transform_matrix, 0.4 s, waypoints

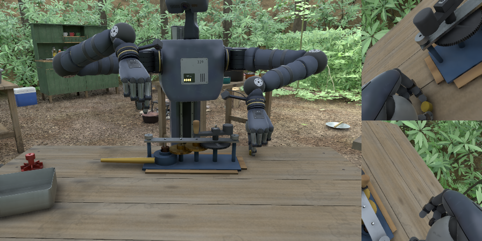R 552 -250 189, 0 0 -100, 97 26 0, 23, tips 15 20 124, 16 73 125, 6 43 74, -10 40 66, -22 39 60. L 519 106 17, -1 0 -100, -98 20 1, 10, tips 16 -28 124, 16 -62 125, 7 -45 63, -10 -43 56, -22 -42 51. Base. Camera 1305 -274 360, -95 17 -27, 18 98 -1
right matrix: -0.258 0.966 -0.002 0.552 0.966 0.258 0.003 -0.250 0.003 -0.001 -1.000 0.189; gripper: 0.023; thumb: 0.015 0.020 0.124; index: 0.016 0.073 0.125; middle: 0.006 0.043 0.074; ring: -0.010 0.040 0.066; little: -0.022 0.039 0.060
left matrix: -0.203 -0.979 -0.009 0.519 -0.979 0.203 -0.001 0.106 0.003 0.008 -1.000 0.017; gripper: 0.010; thumb: 0.016 -0.028 0.124; index: 0.016 -0.062 0.125; middle: 0.007 -0.045 0.063; ring: -0.010 -0.043 0.056; little: -0.022 -0.042 0.051
base: 0.000 0.000 0.000

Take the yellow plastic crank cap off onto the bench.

right matrix: -0.258 0.966 -0.002 0.551 0.966 0.258 0.003 -0.250 0.003 -0.001 -1.000 0.189; index: 0.015 0.073 0.125; middle: 0.006 0.044 0.073; little: -0.021 0.039 0.059
left matrix: -0.203 -0.979 -0.009 0.519 -0.979 0.203 -0.002 0.106 0.003 0.008 -1.000 0.017; gripper: 0.020; thumb: 0.016 -0.022 0.124; index: 0.015 -0.071 0.125; middle: 0.007 -0.043 0.072; ring: -0.010 -0.040 0.064; little: -0.021 -0.040 0.056
